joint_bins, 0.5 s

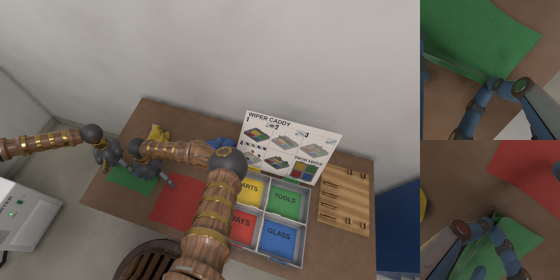R joints 5 66 -116 83 67 -63 -77, 535 122 35, 0 0 -100, -97 24 0, 0, tips 0 -8 180, 115 0 177, 0 10 179, -116 0 177. L joints 70 60 -120 102 52 -72 32, 534 328 34, -1 0 -100, -97 24 1, 0, tips 0 8 179, 124 0 174, 0 -9 179, -116 0 177. Torso joints 590. Base. Camera 257 -259 1090, 45 15 -88, 31 -95 0

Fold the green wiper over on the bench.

125 126 130 113 133 132 116 0 128 128 128 128 128 128 128 128 128 128 128 128 120 125 133 115 131 131 123 0 128 128 128 128 128 128 128 128 128 128 128 128 128 128 128 128
